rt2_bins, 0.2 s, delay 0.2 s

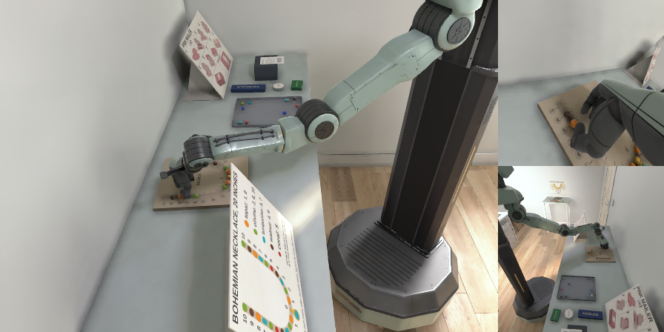R 751 -387 34, 13 -3 -99, -20 -98 0, 11, tips 22 35 129, 23 77 130, 8 52 89, -13 49 80. Base. Camera 1071 451 859, -44 -62 -65, -77 63 -8

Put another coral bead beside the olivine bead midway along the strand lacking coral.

0 101 123 134 129 129 123 238 128 128 128 128 128 128 128 128 128 128 128 128 128 128 128
